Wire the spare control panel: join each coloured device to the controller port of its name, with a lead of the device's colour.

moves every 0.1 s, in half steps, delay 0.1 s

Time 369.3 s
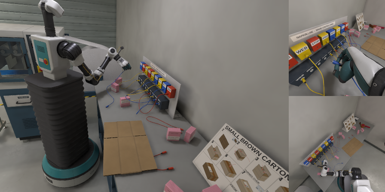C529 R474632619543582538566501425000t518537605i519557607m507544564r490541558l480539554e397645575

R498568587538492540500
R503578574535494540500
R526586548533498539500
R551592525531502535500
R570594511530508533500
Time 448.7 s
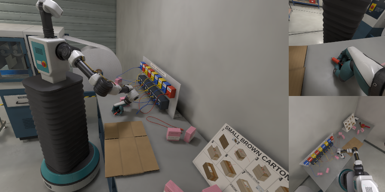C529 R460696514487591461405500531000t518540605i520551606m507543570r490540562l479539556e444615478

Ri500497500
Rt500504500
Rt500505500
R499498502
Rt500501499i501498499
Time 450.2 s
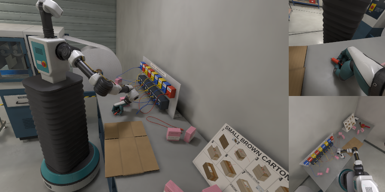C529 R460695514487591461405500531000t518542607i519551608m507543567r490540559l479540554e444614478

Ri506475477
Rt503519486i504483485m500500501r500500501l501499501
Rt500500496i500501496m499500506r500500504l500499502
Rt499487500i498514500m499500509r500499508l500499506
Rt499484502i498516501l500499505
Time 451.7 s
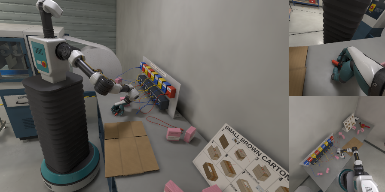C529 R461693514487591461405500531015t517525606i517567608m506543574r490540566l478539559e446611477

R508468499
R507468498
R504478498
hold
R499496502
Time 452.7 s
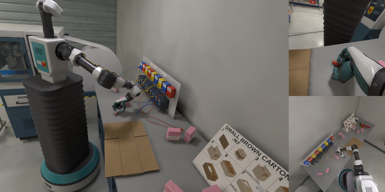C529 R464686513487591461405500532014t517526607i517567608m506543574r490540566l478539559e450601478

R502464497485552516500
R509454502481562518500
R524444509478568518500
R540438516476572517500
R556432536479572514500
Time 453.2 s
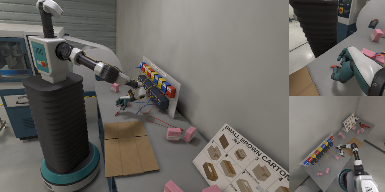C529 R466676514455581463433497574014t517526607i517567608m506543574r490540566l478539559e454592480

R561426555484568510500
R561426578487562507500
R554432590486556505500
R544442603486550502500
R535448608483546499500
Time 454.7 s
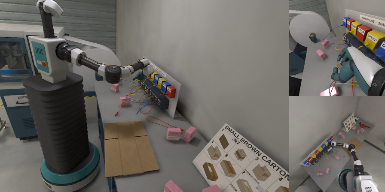C529 R488636571431571512522505597014t517526607i517567608m506543574r490540566l478539559e457596489

R487500477512486501500
hold
hold
hold
hold
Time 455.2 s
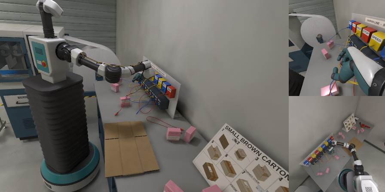C529 R487637567429570511513498599014t517526607i517567608m506543574r490540566l478539559e457595488

hold
R496498499
hold
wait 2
B502502500
B509510500
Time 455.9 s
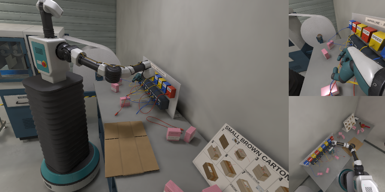C529 R486637567429570511513498599014t517526607i517567608m506543574r490540566l478539559e457595488

B519521499
B529531498
B536538498
B540543498
B542545498
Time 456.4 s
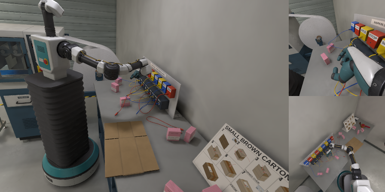C529 R480637585429570511514498599014t517526607i517567608m506543574r490540566l478539559e452595503

B541544498
B538540499
B531533499
B522524499
B513514499
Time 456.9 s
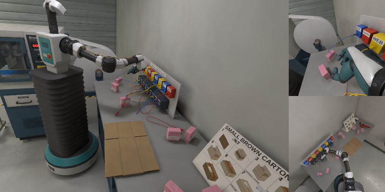C529 R472637612429570512515498599014t517526607i517567608m506543574r490540566l478539559e443595531

hold
hold
hold
hold
hold
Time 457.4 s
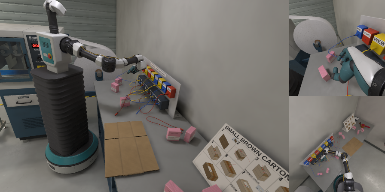C529 R472637613429570512515498599014t517526607i517567608m506543574r490540566l478539559e441595535

hold
hold
hold
hold
R487508477504490501500
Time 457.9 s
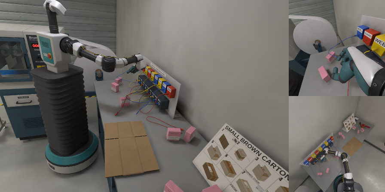C529 R471637614429570512515498599014t517526607i517567608m506543574r490540566l478539559e441595535

R476520453512478501500
R466532427519468502500
R459538410523462503500
R455542396526460503500
R452544389526460503500
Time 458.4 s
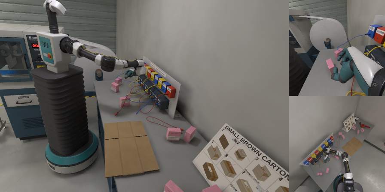C529 R464644598426567504492484598014t517526607i517567608m506543574r490540566l478539559e440593533

R452542386523462500500
R455542386521464496500
R459542381519468495500
R463542379517470495500
R467540380512474491500
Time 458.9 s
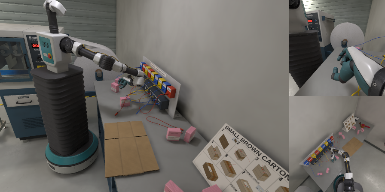C529 R455657568428569496463466586014t517526607i517567608m506543574r490540566l478539559e439590529

R473542379509478489500
R480542380504484485500
R488544379501486483500
R495542379499486479500
R500542380496486476500
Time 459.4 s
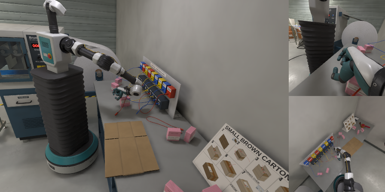C529 R451669537437577490446467577014t517526607i517567608m506543574r490540566l478539559e437590526

R514538389491484473500
R529536401489480469500
R542534434487474465500
R544536466486472463500
R529530492487476472500
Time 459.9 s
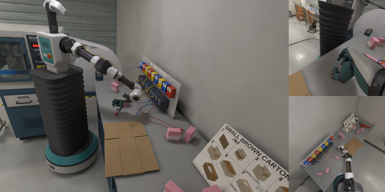C529 R459680513462589476428488568014t517526607i517567608m506543574r490540566l478539559e434596523

R509524505491484483500
R498512506496492492500
R495502503498496496500
hold
hold
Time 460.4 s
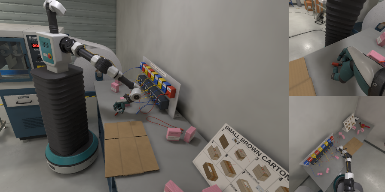C529 R463686512475591467420500561014t517526607i517567608m506543574r490540566l478539559e435594523

hold
hold
R493492505
R492490507
R492490507
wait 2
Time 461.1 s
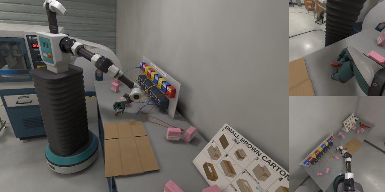C529 R462685512475591467420500561014t517526607i517567608m506543574r490540566l478539559e435592523

hold
R482488506500510510500
R471486508499520517500
R477490510499534512500
R491494508497540500500
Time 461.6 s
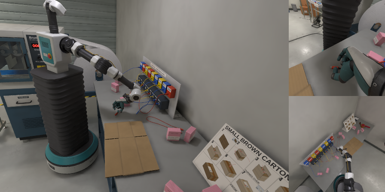C529 R459684513466589470427494568014t517526607i517567608m506543574r490540566l478539559e434595523

R508494499499534489500
R520490488500522484500
R516488490
R504492498
R495494503500500497500
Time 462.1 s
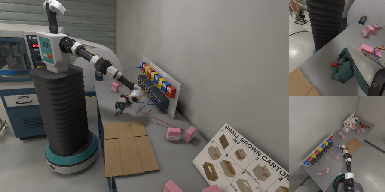C529 R463684512466591477443499582014t517526607i517567608m506543574r490540566l478539559e434595522

hold
R495492503
hold
hold
R491506508499494502500
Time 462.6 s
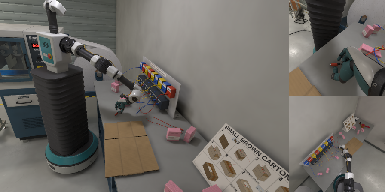C529 R463684512467592477443500582014t517526607i517567608m506543574r490540566l478539559e434594522

R487518513499488502500
R486524515500484500500
R487524513500484500500
R489522511
R489520511
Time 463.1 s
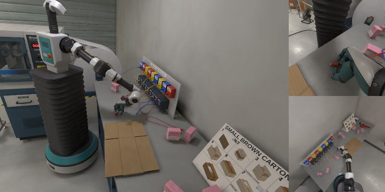C529 R461690513469591474434499575014t517526607i517567608m506543574r490540566l478539559e432600522

R488514509
R491512508
R492506507
R492502507
hold
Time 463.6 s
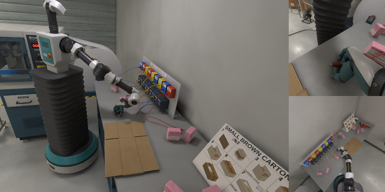C529 R460695515469591474434499575014t517526607i517567608m506543574r490540566l478539559e431606523

hold
hold
R496496502
hold
R495498503
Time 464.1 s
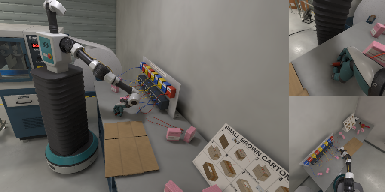C529 R460695515469591473434499575013t517527606i517567608m506543574r490540566l478539559e430606523

hold
hold
Rt499501500i500499500
Rt500504500i501495500
hold
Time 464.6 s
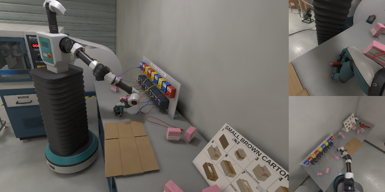C529 R460695515469591473434500575013t518527606i518567608m506543574r490540566l478539559e430607523

Rt500504500i500495500
Ri500495500
Ri500495500
Rt499497500i500495500
R495496503t499499500i500499500
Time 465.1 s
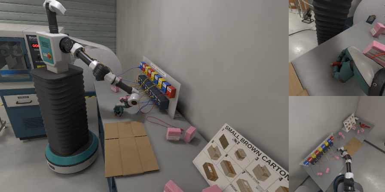C529 R460695515469591473434499575005t518531606i518559608m506543574r490540566l478539559e430607523

Rt501512495i502489494m500501499r500501498l501500499
Rt503524488i505481486m500500497r500500497l501500497
Rt504529483i506476481m500500497r500500497
Rt503525485i505479485m500500497r500500497l501500497
Rt502520488i504481488m500500497r500500497l501501498
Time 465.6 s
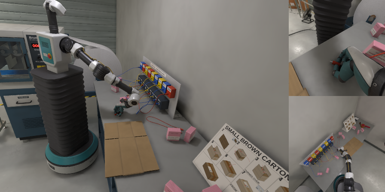C529 R460696515469591474434499575000t519535605i519556606m506543571r490540563l479539556e430607523

Rt501519489i504482489m500500497r500500497l501501498
Rt502522486i505479486m500500497r500500497l500500498
Rt502525483i505477483m500500497r500500497l500500498
Rt503526481i506475481l501498500
hold
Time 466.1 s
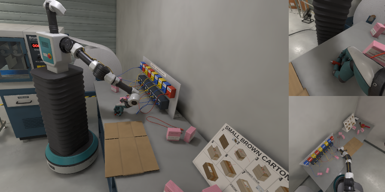C529 R460695515469591474434499575000t519536606i519556607m506543566r491540559l479540553e430607523

hold
hold
hold
hold
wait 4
R492476504495510506500
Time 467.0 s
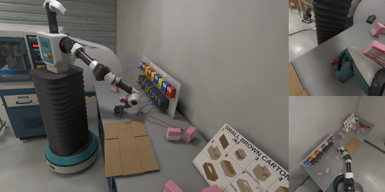C529 R460695515469591474434499575000t519536606i519557607m506543566r491540558l480538554e430607523

R486456505490524515500
R478432508487534526500
R470418519487540533500
R474410540489538537500
R481410564489536537500
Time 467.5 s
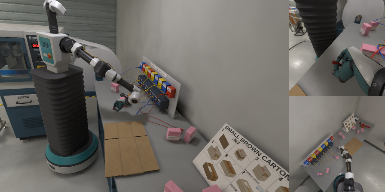C529 R456682517446581476455496589000t519536606i519557607m506543566r491540558l480538554e432601522

R495416585491530534500
R504426595491526528500
R513434604493522522500
R515438604494520521500
R519440602494520518500
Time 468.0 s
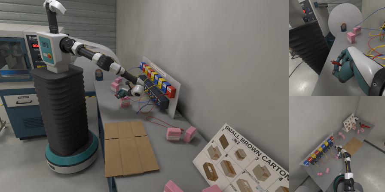C529 R456663539423563486478495598000t519536606i519557607m506543566r491540558l480538554e437590526

R521442600492522517500
R525440598492520517500
R526436597493520515500
R524430593493518515500
R523422587492516514500
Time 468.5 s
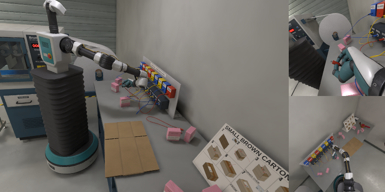C529 R463648565413550497496499600000t519536606i519557607m506543566r491540558l480538554e439589529

R523418581492516514500
R521412577492516514500
R519406570492514514500
R516404564490512515500
R512398560489512514500
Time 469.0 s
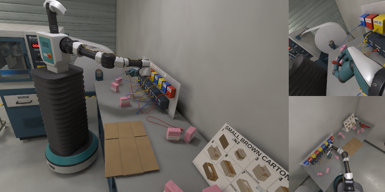C529 R470626585408539504507507599000t519536606i519557607m506543566r491540558l480538554e441587532

R508396557486514515500
R504394554483514515500
R501394551480516515500
R495400552476518514500
R491408554470520515500
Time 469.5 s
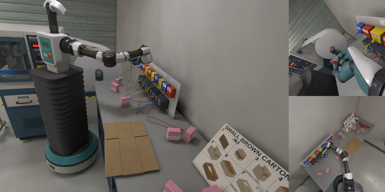C529 R472600599405529510517523596000t519536606i519557607m506543566r491540558l480538554e443584535

R486430557463524514500
R482456562459528514500
R481492566457534512500
R485522567456536511500
R494552559454538510500
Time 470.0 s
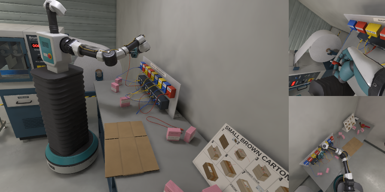C529 R469589615406524525534555576000t519536606i519557607m506543566r491540558l480538554e443583536

R503568551457540507500
R516580538458544505500
R525584527459546504500
R533584513460546502500
R539580505462548500500
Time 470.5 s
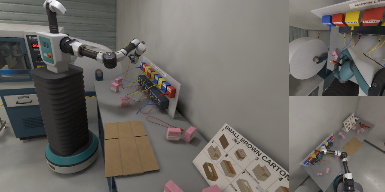C529 R474609626418532547551579534000t519536606i519557607m506543566r491540558l480538554e443588537

R546570496466550498500
R549566493467552497500
R553556488470552497500
R551550487471552495500
R552544485472554493500
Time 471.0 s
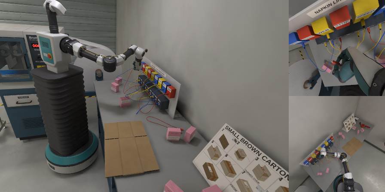C529 R488627625444550566556582486000t519536606i519557607m506543566r491540558l480538554e442595539

R548540484473554492500
R545538485475554493500
R544536486476556491500
R541532489479556491500
R542528492480554490500
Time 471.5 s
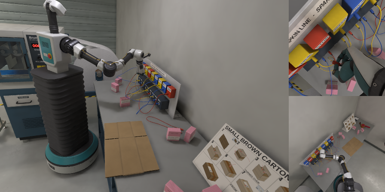C529 R502639621482568571544571444000t519536606i519557607m506543566r491540558l480538554e440608547

R534522499483548492500
R525518504486542492500
R517512508489534494500
R509506507491524495500
R502500504495514496500
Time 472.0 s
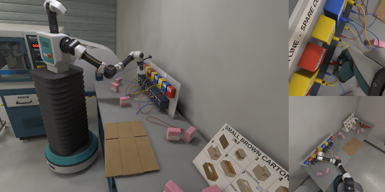C529 R511644621512576564523560424000t519536606i519557607m506543566r491540558l480538554e437620564

hold
hold
hold
hold
hold
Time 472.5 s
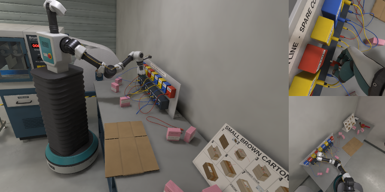C529 R512645622516577562520559422000t519536606i519557607m506543566r491540558l480538554e436622568

R500498497
R500500497
hold
hold
hold
R504496501499498502500
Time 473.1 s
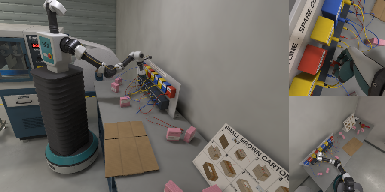C529 R512645621515577562520559422000t519536606i519557607m506543566r491540558l480538554e436622568

R510496503499496502500
R515496504
R515496504500496500500
R512494504
R509496505
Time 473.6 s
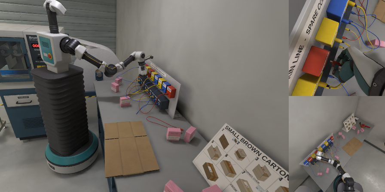C529 R515645622513577562522559422000t519536606i519557607m506543566r491540558l480538554e437620572

R508496503
R505496504
R505492504
R505492504
R508492503
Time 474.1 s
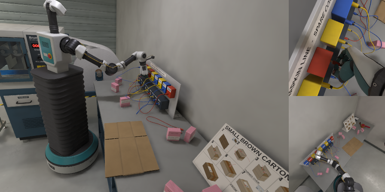C529 R518645623512577562522559422000t519536606i519557607m506543566r491540558l480538554e437619576

R509490505
R511490506
R512492507
R517492508
R517492508
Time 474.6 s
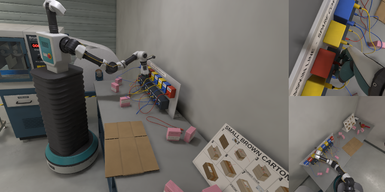C529 R519645624512578562522559422000t518537606i518557608m506543566r491540558l480538554e438617580

R514492508
hold
hold
hold
R503494505
R496494502
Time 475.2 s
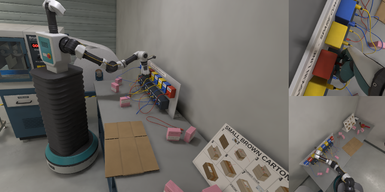C529 R521645624512578562522559422000t515537605i518558608m506543566r491540558l480538554e438616582

R492494501
R490496500
hold
R492494501
hold
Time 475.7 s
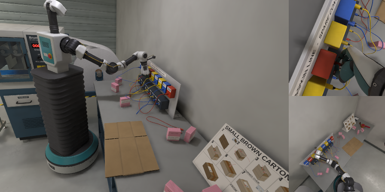C529 R520645624513577562522559422000t517537606i518557608m506543566r491540558l480538554e438618579

hold
Rt503520487i504479486l500500501
Rt501507496i501492496l500500501
R496494499t500499500i500501500l501500500
Rt500497500i500503500l500500499
R494496501t500495500i500504499
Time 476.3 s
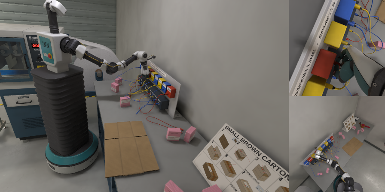C529 R520645624513577562522559422001t517535606i518559609m506543566r491540558l480538554e438618579

Rt500490500i499509499m500500504r500500502l500500503
Rt500492500i499509499m500500506r499501505
Rt500496500i499505499m500500506
Ri499500500m500500505r500499503l500500502
Ri500498500r500500502
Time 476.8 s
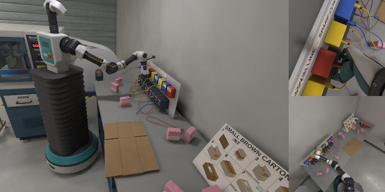C529 R520645624513577562522559422014t517526606i517569607m506543572r490541563l479538557e438618579

R497492498498498499500r500500502l500500501
R491470493495492491500r500500502l500501501
R484448485489486481500r500500502
R471440475481478472500l500501501
R459446468475468467500
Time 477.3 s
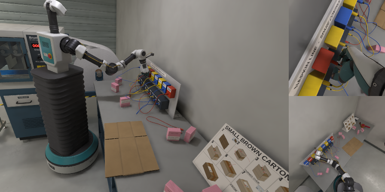C529 R518639622515579559533552421013t517527606i517567607m506543574r490540566l479539559e438619576

R449460468469460468500
R448472469465456470500
R450482476464458474500
R455486483466462478500
R461486488468468483500
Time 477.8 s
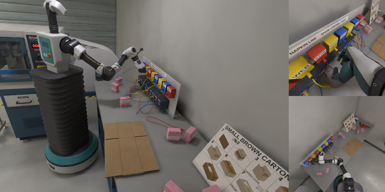C529 R507632614520589541569517429013t517527606i517567607m506543574r490540566l479539559e435622556

R469488491474474487500
R482494496485486493500
hold
hold
R499496502
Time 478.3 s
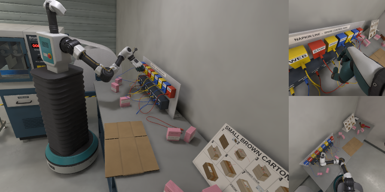C529 R502630611522593530579500439013t517527606i517567607m506543574r490540566l479539559e434622550

hold
B499499500
B498498501
B495496502
B492493502
